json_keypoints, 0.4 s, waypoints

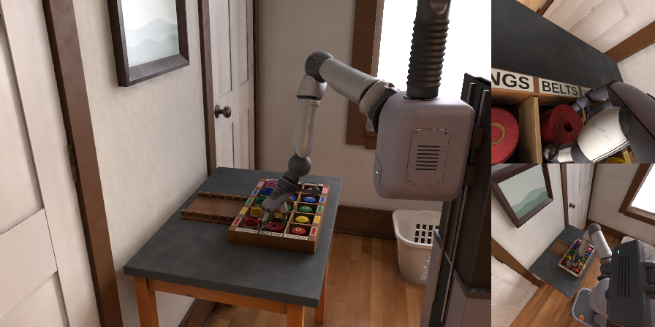R 372 -208 44, 0 0 -100, 80 60 0, 33, tips 13 8 105, 13 69 105, 6 38 53, -8 36 47. Base. Camera 281 902 679, 14 -92 -36, -99 -15 -2
{"arm": {"points": [371.6, -208.2, 163.7, 350.2, -224.3, 43.7, 392.8, -192.3, 43.7], "thumb": [12.6, 7.6, 104.7], "index": [12.6, 68.9, 105.3], "middle": [5.5, 38.0, 53.0], "ring": [-8.4, 36.0, 46.9]}, "base": [0.0, 0.0, 0.000]}

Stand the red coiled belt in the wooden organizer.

{"arm": {"points": [370.9, -208.3, 155.3, 355.8, -220.0, 35.3, 386.3, -197.0, 35.3], "thumb": [13.5, 16.6, 103.7], "index": [13.6, 59.9, 104.2], "middle": [5.5, 38.0, 52.9], "ring": [-8.4, 36.0, 46.8]}}
